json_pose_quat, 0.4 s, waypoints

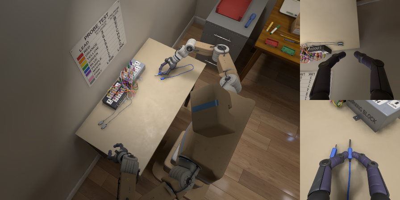R 498 -350 18, 41 58 -70, 81 -58 0, 5, tips 0 -11 145, 0 11 146. L 427 318 165, 67 -12 -73, 17 98 -1, 20, tips 0 18 146, 0 -18 147. Base. Camera 83 431 1389, 24 -36 -90, -85 -53 -2
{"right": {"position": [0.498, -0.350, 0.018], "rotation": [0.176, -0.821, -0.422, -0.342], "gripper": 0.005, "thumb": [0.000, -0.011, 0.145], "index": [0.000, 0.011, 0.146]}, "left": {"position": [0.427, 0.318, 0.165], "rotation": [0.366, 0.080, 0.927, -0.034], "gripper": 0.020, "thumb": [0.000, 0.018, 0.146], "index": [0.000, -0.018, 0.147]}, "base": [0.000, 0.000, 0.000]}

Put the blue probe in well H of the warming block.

{"right": {"position": [0.525, -0.337, 0.093], "rotation": [0.099, -0.750, -0.554, -0.348], "gripper": 0.000, "thumb": [0.000, 0.001, 0.140], "index": [0.000, -0.009, 0.137]}, "left": {"position": [0.426, 0.318, 0.165], "gripper": 0.019, "thumb": [0.000, 0.017, 0.146]}}
